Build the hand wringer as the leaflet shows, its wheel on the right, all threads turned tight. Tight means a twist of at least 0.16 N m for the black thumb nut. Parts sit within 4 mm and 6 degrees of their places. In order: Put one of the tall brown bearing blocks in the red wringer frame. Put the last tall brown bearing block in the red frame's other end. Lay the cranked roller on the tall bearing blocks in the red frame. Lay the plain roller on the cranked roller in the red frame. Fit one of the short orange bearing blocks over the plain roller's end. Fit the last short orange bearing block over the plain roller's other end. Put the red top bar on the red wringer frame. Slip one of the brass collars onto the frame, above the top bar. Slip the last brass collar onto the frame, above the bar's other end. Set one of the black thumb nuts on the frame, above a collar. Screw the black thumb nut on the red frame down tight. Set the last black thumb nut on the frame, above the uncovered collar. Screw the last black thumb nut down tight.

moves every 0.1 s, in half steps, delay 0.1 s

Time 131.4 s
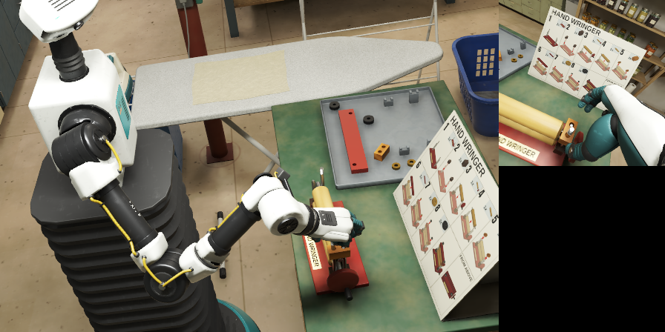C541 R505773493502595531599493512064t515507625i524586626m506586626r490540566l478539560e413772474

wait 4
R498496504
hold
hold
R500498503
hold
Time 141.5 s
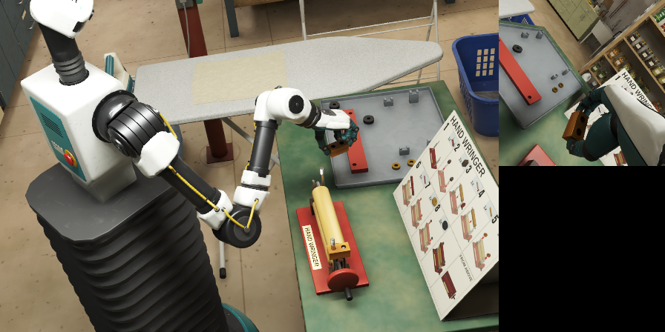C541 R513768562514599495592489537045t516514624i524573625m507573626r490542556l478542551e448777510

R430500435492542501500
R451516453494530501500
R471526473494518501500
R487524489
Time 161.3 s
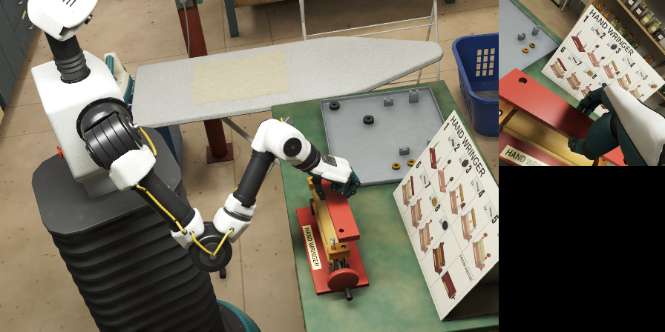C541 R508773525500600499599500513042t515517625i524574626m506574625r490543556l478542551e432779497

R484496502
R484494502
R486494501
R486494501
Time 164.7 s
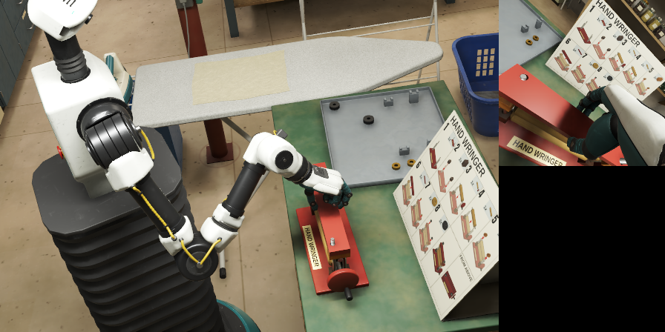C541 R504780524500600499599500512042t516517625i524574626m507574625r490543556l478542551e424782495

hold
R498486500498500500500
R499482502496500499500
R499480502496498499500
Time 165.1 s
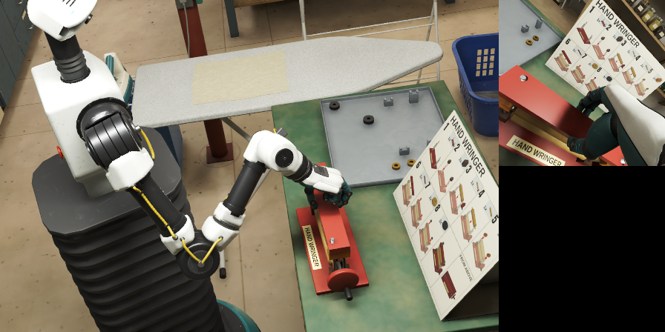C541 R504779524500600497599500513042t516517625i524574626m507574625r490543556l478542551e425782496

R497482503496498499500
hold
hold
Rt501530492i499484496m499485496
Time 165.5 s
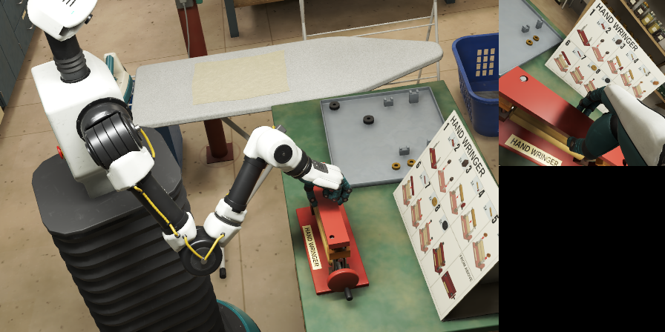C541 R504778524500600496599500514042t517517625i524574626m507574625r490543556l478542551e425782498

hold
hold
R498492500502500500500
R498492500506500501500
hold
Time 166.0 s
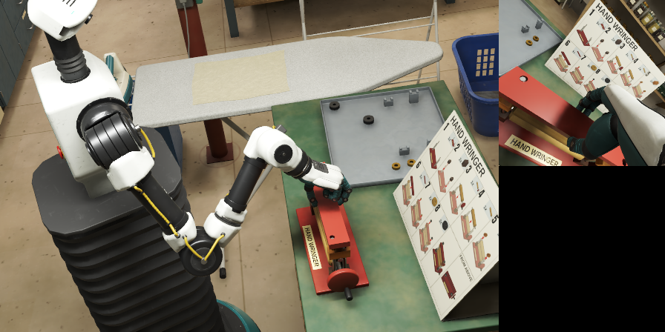C541 R504778524500600496599500514042t517517625i525574626m506574626r490543556l478542551e426782497

hold
R496494501
hold
hold
hold
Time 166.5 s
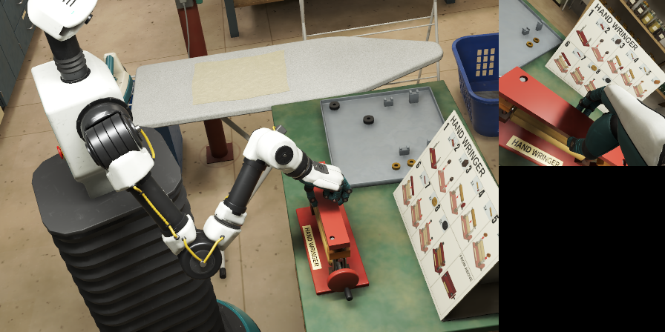C541 R504778524500600498599500514042t516517625i525574626m506574626r490543556l478542551e426781494

R496496501501500498500
R497498503
R497498503
R497496503
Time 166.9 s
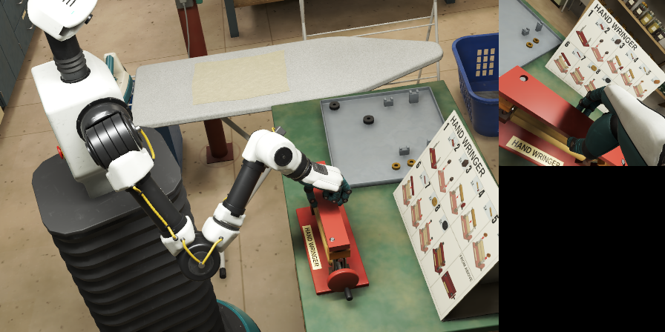C541 R504778524501600499599499514042t516517625i525574626m506574626r490543556l478542551e425781493

hold
hold
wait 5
R499492504
R499492506498500500500
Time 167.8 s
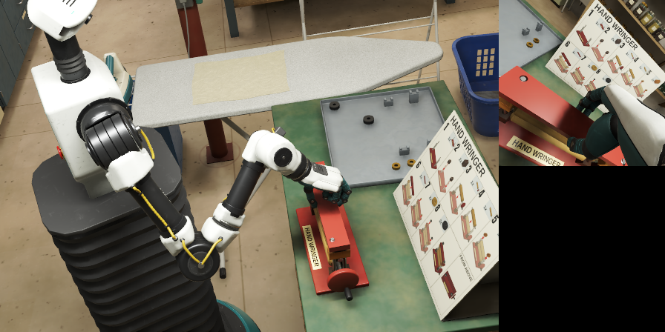C541 R504778524501600499599499514042t516517625i525574626m506574626r490543556l478542551e424781494

R499496504
R497500503
R497504503498500500500
R497504503
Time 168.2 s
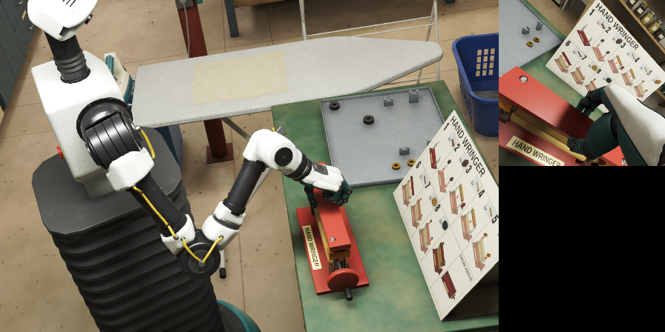C541 R504779525501600498599500513042t516517625i525574626m506574626r490543556l478542551e424782496

R499504502
R499502502
R499502502
R497504503
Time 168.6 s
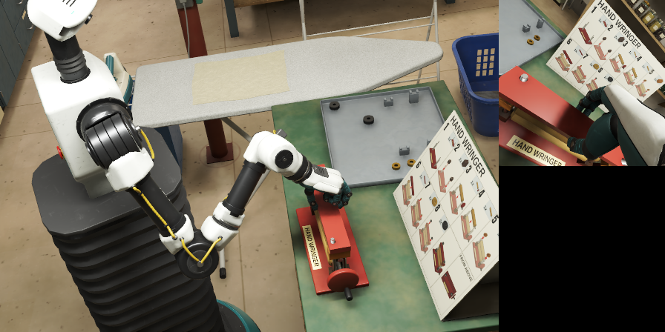C541 R504781525501600498599500513042t516517625i525574626m506574626r490543556l478542551e423782496

R496504501
R497504503
R499502502
hold
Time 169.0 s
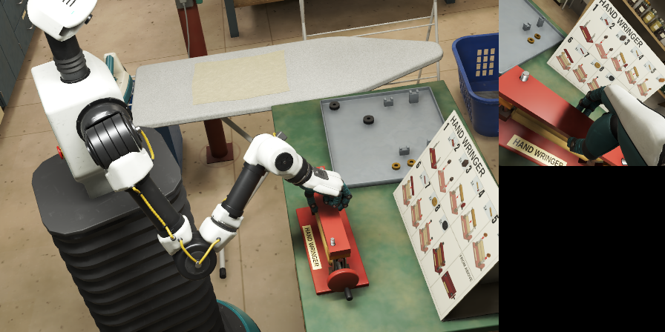C541 R504783525501600498599500513042t516517625i525574626m506574626r490543556l478542551e422783496

hold
hold
R496496501t500515498i499492499m499492498
Rt501500500i500499500m500499500
Rt500498500i500502500m500502500
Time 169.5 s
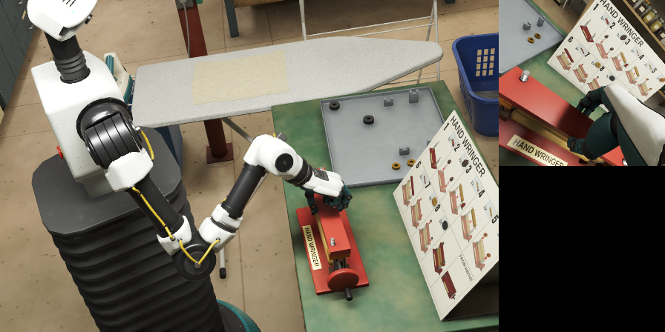C541 R504783525501600498599500513044t516516625i525574626m506574626r490543556l478542551e421783496

R499496502t500496500i500504500m500504500
Rt500492499i500510499m500511499r500499502l500499501
R499498502t499492499r500500504l501498505
Rt499496500i499506500m500506500r500499504l500499503
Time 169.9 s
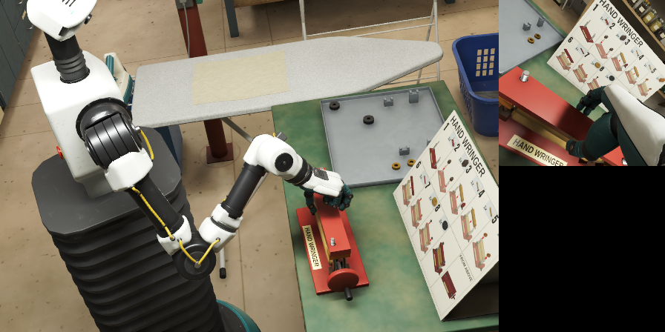C541 R504783525501600498599500513060t516508624i525583625m506584626r490542558l478541553e422783496

Rt499500500m500501500l501499505
R499488502t500502500i499500500r501497504l501499504
R499468502
R501444506500498500500t500501500r500499504l501499502
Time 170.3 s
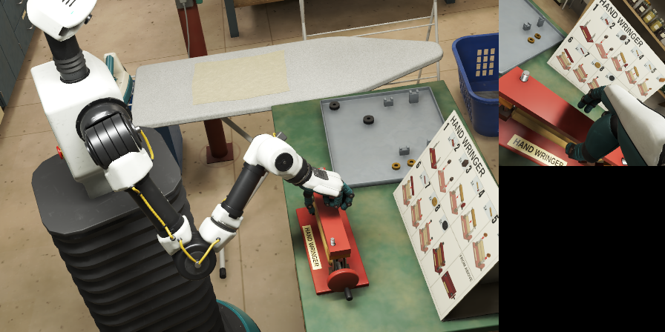C541 R504781525501600498599500513061t515509624i524585625m506585626r490540563l479539558e423783496

R508426508500494500500r500500502l500500501
R518438516500488500500r500500502l500500501
R530474521502484501500
R528506520502486501500r500500501
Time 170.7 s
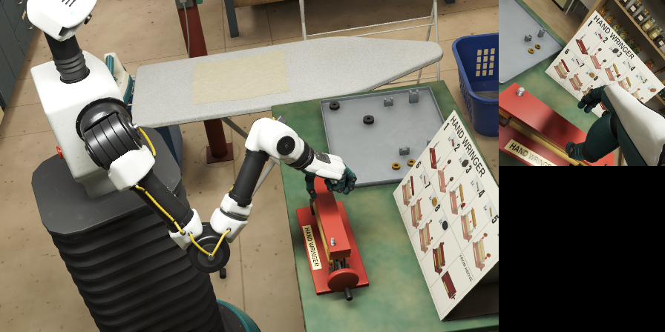C541 R506771526501600498598500519061t515509624i524585625m506585626r490540565l479539559e431779498

R515508511500492500500
hold
hold
hold
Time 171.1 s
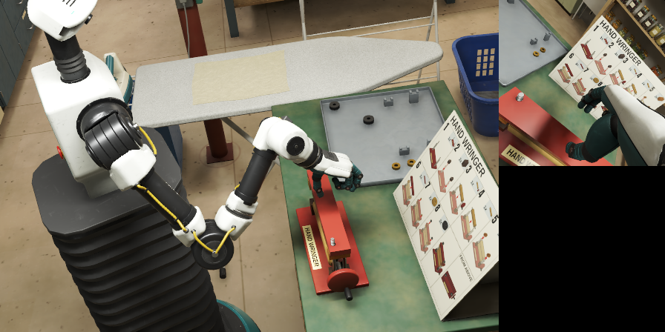C541 R509772528500600498597500524061t515509624i524585625m506585626r490540566l479539559e433778499

B503501500
B510505500
B521511500
B531516500
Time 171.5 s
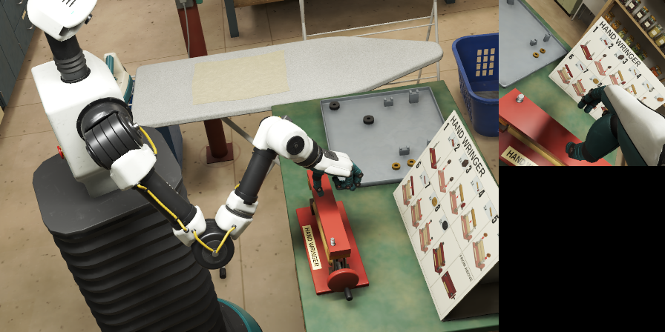C541 R511772530501600499597499524061t515509624i524585625m506585626r490540566l479539559e436778503

B539520500
B542522500
B540521499
B536518499
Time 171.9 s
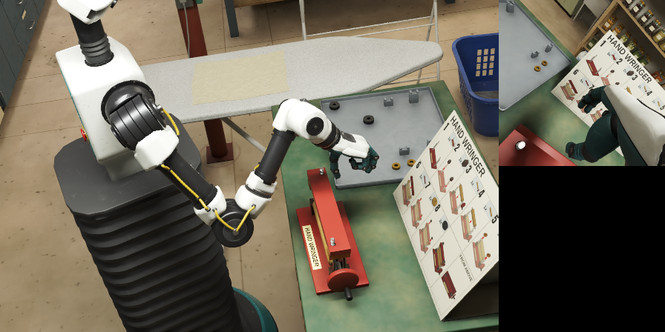C541 R524773547500600498597500524061t515509624i524585625m506585626r490540566l479539559e447778518

B528514500
B517509500
hold
hold
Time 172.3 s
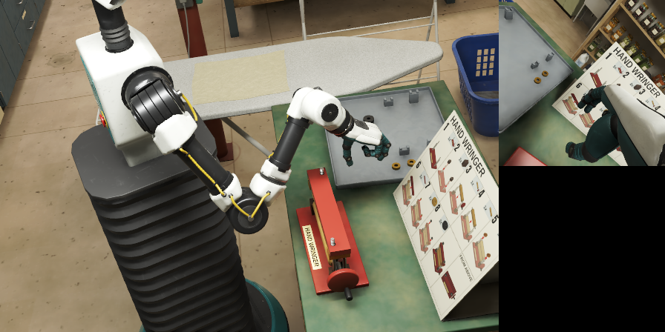C541 R530773554500600498597500524061t515509624i524585625m506585626r490540566l479539559e453778522

hold
hold
hold
hold
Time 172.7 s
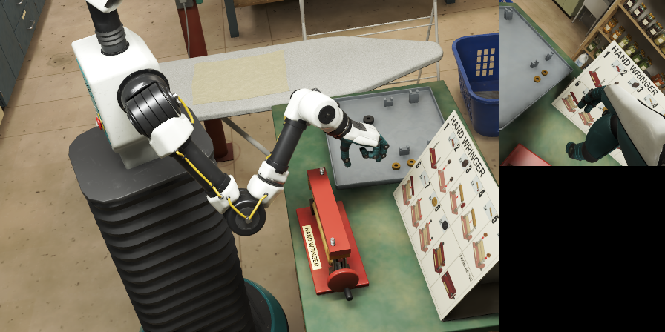C541 R529772552500600498597500523061t515509624i524585625m506585626r490540566l479539559e453778524

hold
hold
hold
hold
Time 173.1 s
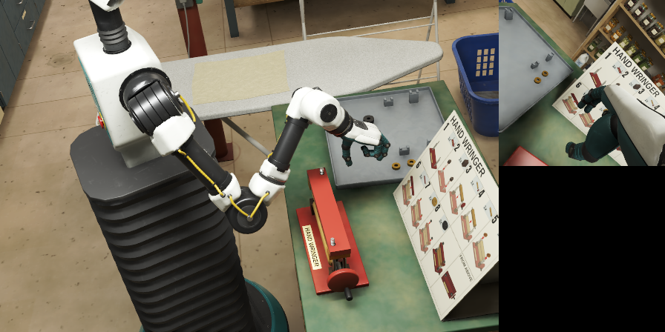C541 R529772553500600498597500524061t515509624i524585625m506585626r490540566l479539559e453778524

hold
hold
Rt500497501i499504501m499493498
Rt500490501i496512501m499474485
Rt500483500i494517500m499464467
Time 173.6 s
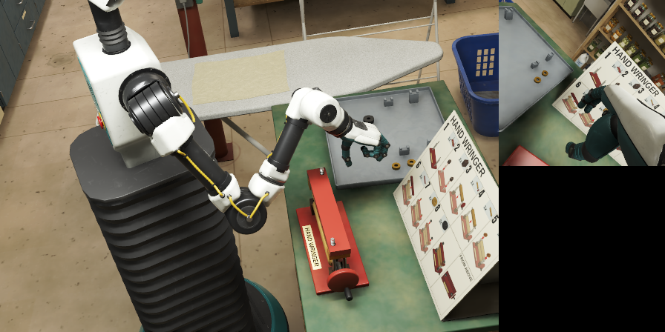C541 R529772553500600498597500524062t515507625i523587626m506581624r490540566l479539559e453778524

Rt500483498i494515498m500468456
Ri495509498m501484465
hold
Rt500498499m501499493
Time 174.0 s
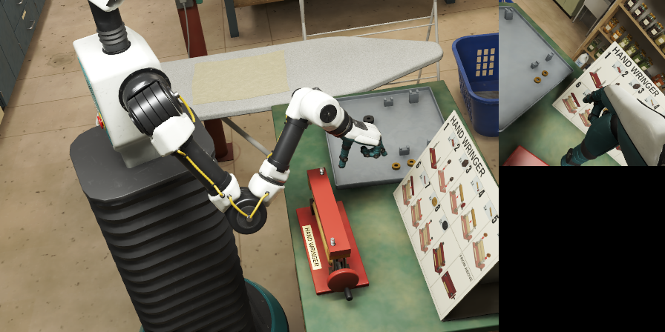C541 R529772553500600498597500524070t515489623i516604624m506544578r490540566l479539559e453778524

Rt500499500m500500498
hold
hold
R508512516500494498500t500505501i500496501
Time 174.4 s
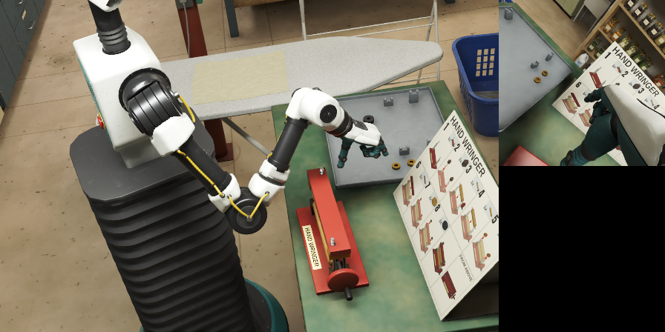C541 R529772553500600498597500524072t515488623i515606624m506543575r490540566l479539559e453778524

R518528533499486496500t500512501i500482498
R533548551499478494500t500514501
R542558562499472494500t500512498i500485491
R551568572499470494500t500511492i501487484
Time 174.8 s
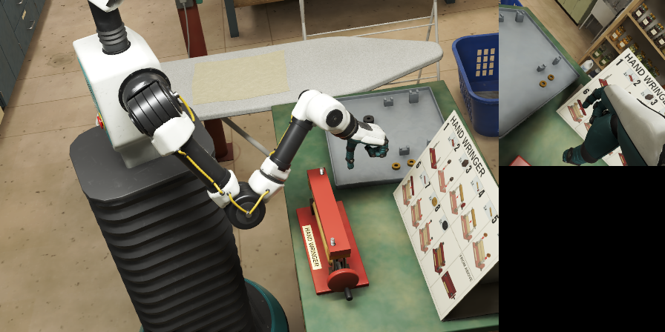C541 R535781561503600498593498536048t515502624i515586621m506543575r490540566l479539559e451781533

R555572579501470496500t501513484i501489487
R558574584502470500500t501510485i501490492
R559574586500472502500t501511489i500498498
R559576586501474504500t500504496i500497500
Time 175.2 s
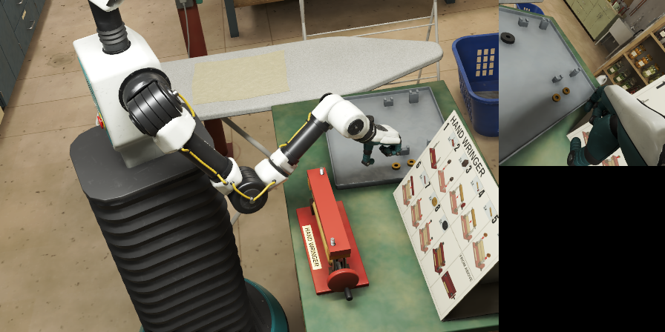C541 R547796577503600499584498554027t516516608i516573608m506543575r490540566l479539559e455779547

R555574581501478504500t500503499i500498500
R546572567501482504500t500501500
R531564548503486503500t500507499i501494498m500500498r500501498l500500498
R517552527502492501500t500501499i500498499m500500499r500501500l501500500
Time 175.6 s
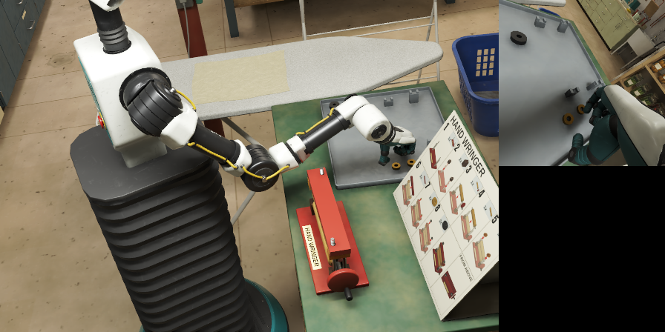C541 R556811591500600499576501565021t516521607i517571607m506543574r490540565l479539559e462772556

R508538515502496500500t500506498i501493498m500500498r500500498l500500499
R501520506t500499500i499503501m500500501r500500501l500500501
R499504502500500498500
R498496500
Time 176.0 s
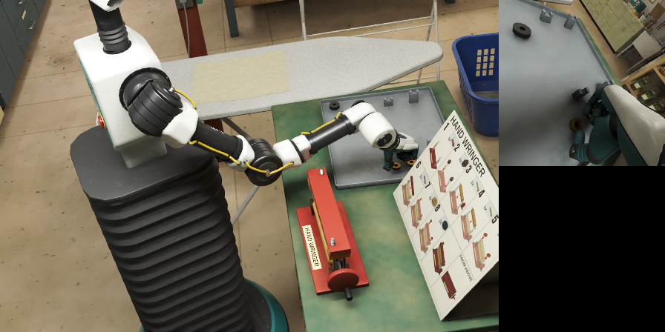C541 R558817592500600500575500566017t516524606i517568607m506543573r490540565l479539559e464771557

hold
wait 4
R500496498
hold
R498496500
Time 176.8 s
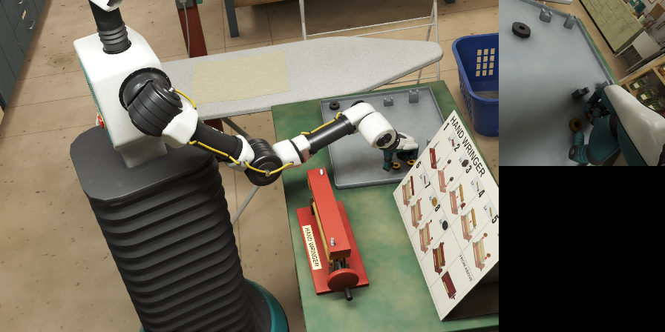C541 R558817592500600500575500566020t516522606i517572608m506543574r490540566l478539559e464771557

hold
hold
R496498501
R496502501
R497506503
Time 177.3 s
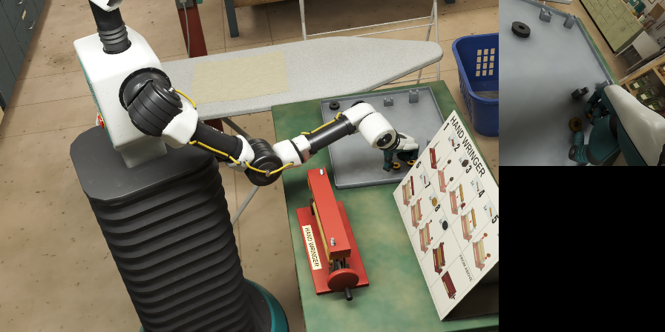C541 R558817592500600500575500566020t516522606i517572608m506543574r490540566l478539559e464771557

R497508503500498500500
R497506503
R498506500
R498506500
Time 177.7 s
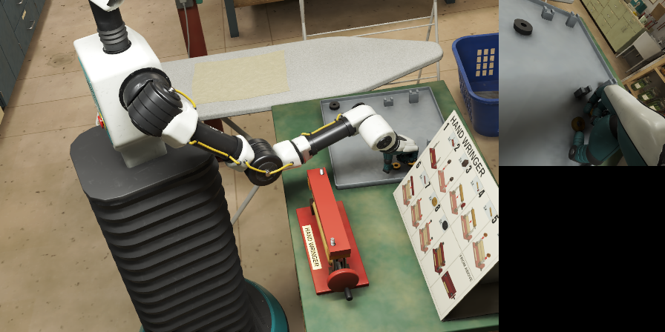C541 R558819592500600500574500567020t516522606i517572608m506543574r490540566l478539559e464771558

R498508500
R496508501
R496508501
R496504501
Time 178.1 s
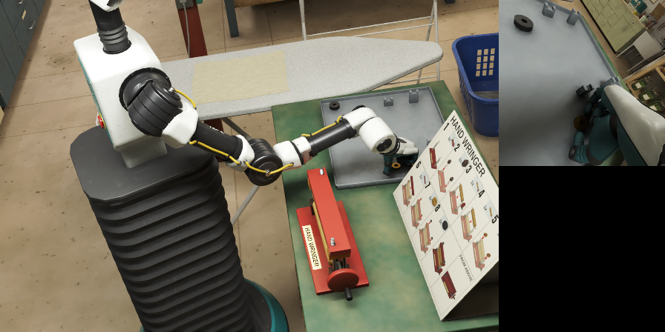C541 R558821592500600500574500567020t516522606i517572608m506543574r490540566l478539559e464771558

R498500500
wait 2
Rt501504501i501496501
hold
Rt501504500i501496501
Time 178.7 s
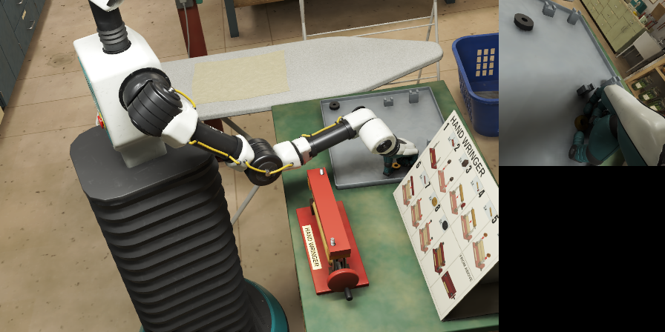C541 R558821592500600500574500567018t517524607i517570607m506543574r490540566l478539559e464771558

Rt500503499i500495500
R496498501i500495500
Rt500497500i500495500
Ri501496500
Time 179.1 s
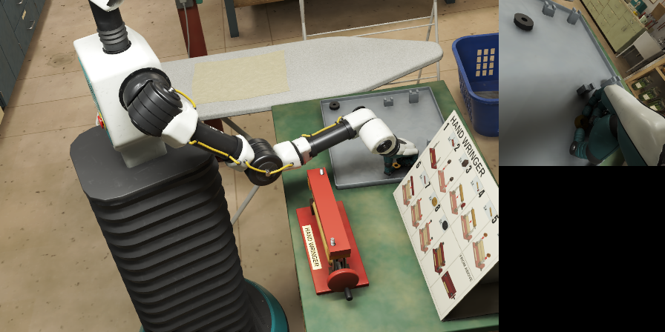C541 R558821592500600500574500567012t517527606i518564607m506543574r490540566l478539559e464771558

Rt501500500i500499500
Rt500505499i500498499m500500498r500500498l500500498
Rm500500497r500500497l501500497
Rt500505499i500497499m500500497
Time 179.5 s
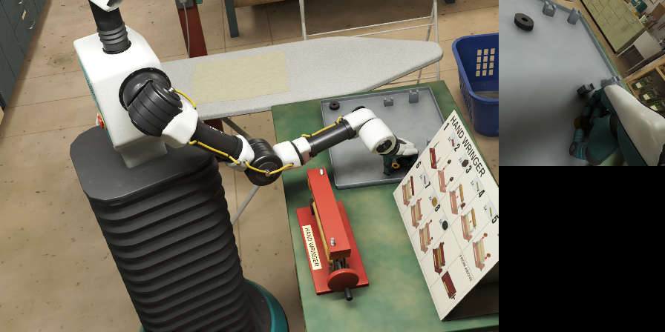C541 R558822592500600500574500567011t517527606i518562607m506543573r490541565l478539558e464771558

Rm500500497r500500497l501501497
Rm500500497r500500497
Rm500500497l500500498
Rm500500497r499500497l500500498
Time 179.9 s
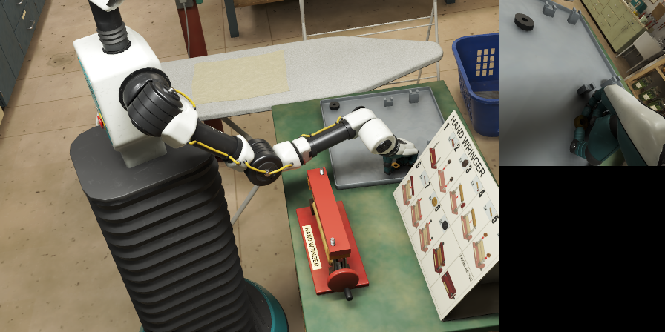C541 R558821592500600500574500567009t518529606i518563607m506543569r491540561l479540555e464771558

hold
Rm500500497r500501498l500501498
R498492500
R498476500
R496452499t499501499i501495498m500501499r499501499
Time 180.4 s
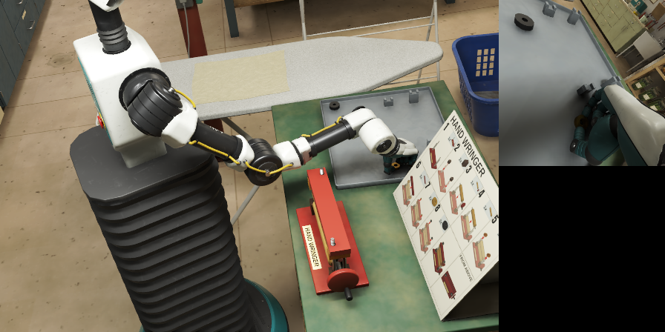C541 R558821592500600500574500567009t518530606i518563608m506543565r490541558l479540553e464771558

R486424493500492498500
R471408483500482498500
R449404467500468500500
R428412452500456502500
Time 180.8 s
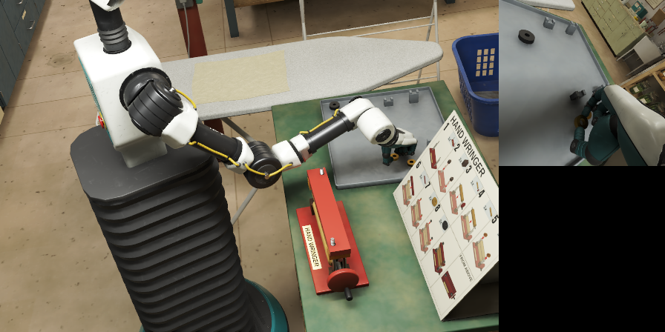C541 R556809591501600500571499571009t518529606i518563608m506544564r490542558l479541552e463772555

R413420441500444502500
R406428437500440502500
R406430437500440502500
R406430439500440502500
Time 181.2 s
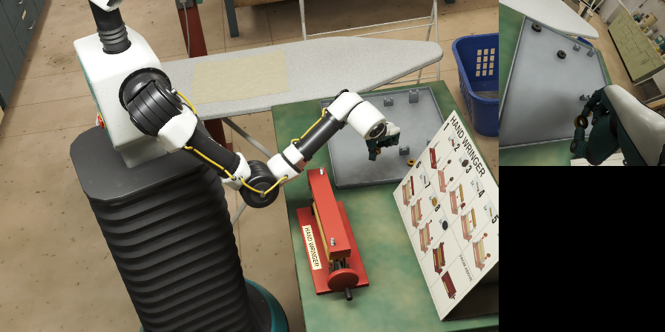C541 R540794580501600500544499590009t518529606i518563608m506544564r490542558l478541552e460775540

R407428441500440502500
R407428441499440502500
R406426439499440502500
R408428438501442504500
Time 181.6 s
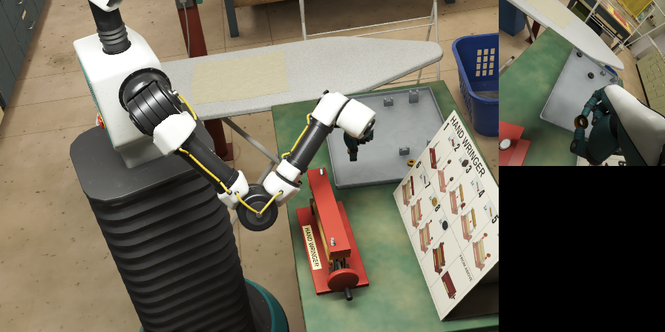C541 R523781568502600500505500600009t518529606i518563608m506544564r490542558l478541552e460771517

R419444446501448504500
R432464457501456504500
R454492472501470504500
R473510484500482502500
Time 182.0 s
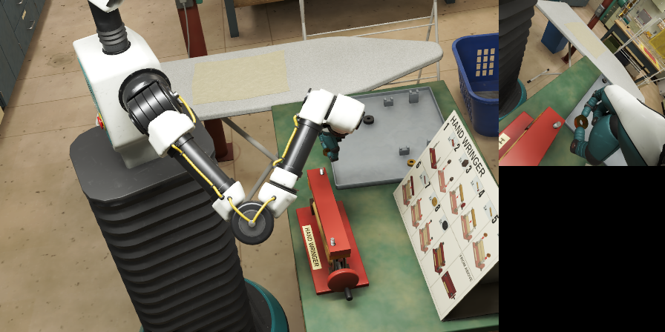C541 R506770556501600500467501595009t518529606i518563608m506544564r490542558l478541552e459755491

R488514495
hold
R499498502500500502500
hold
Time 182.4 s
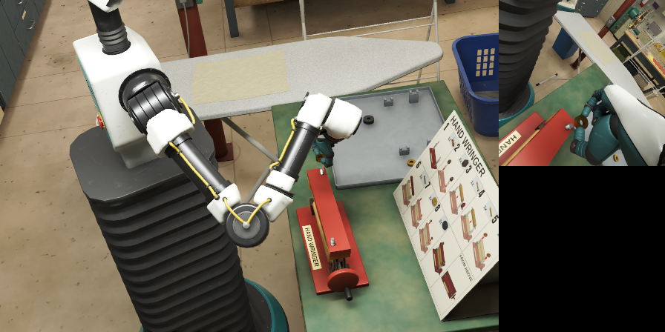C541 R503772555501600500463500593009t518529606i518563608m506544564r490542558l478541552e458755489

hold
R499500502
R499504502
R499508502
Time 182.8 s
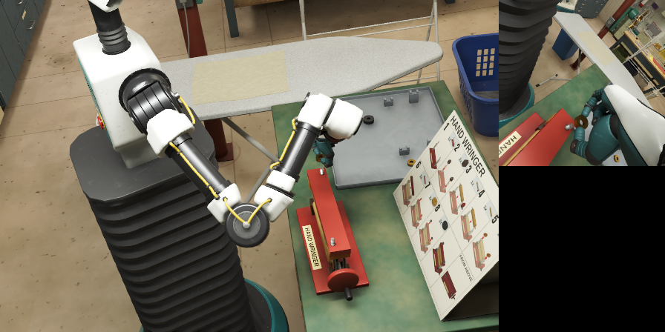C541 R503773555500600500463500593009t518529606i518563608m506544564r490542558l478541552e458755489

R499510502
R499508502
R499508502
R499508504
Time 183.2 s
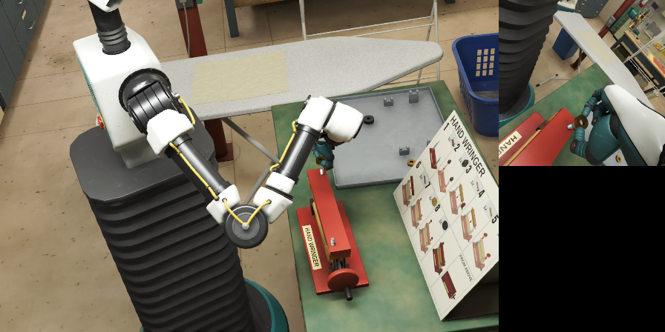C541 R503775555500600500463500593009t518529606i518563608m506544564r490542558l478541552e457756490

R499510504
R499510502
R499510502
R499508502
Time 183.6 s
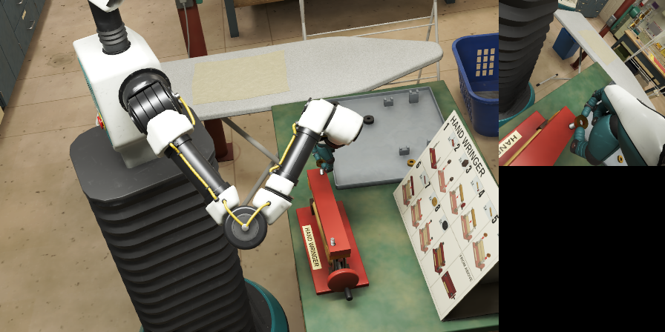C541 R503777555500600500463500593009t518529606i518563608m506544564r490542558l478541552e456758490

R499508502
R499508502
R499508502
R499508502
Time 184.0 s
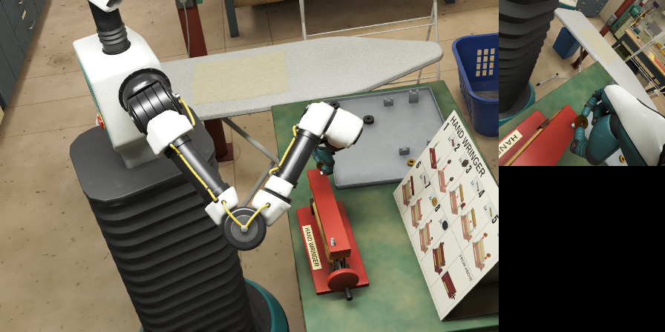C541 R503779555500600500463500593009t518529606i518563608m506544564r490542558l478541552e455759491

R499510502
R499510502
R499510502
R499508502
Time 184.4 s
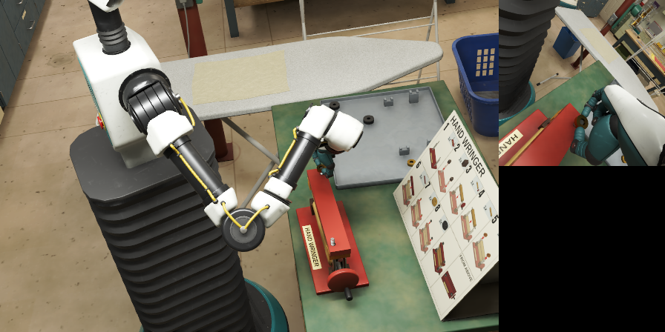C541 R503782555500600500463500593009t518529606i518563608m506544564r490542558l478541552e455760492

R499508502
R499508502
R499508502
R499506502
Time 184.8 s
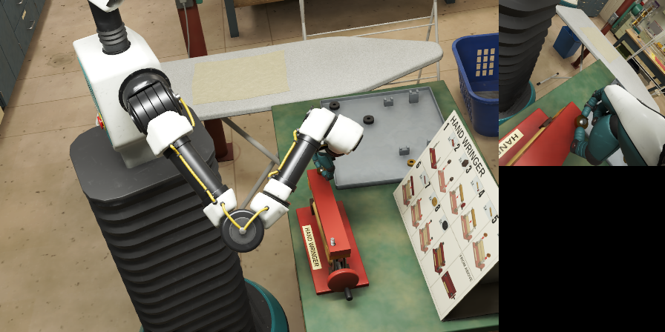C541 R503784555500600500463500593009t518529606i518563608m506544564r490542558l478541552e454761492

hold
hold
R499498502
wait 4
R499498502
hold
hold
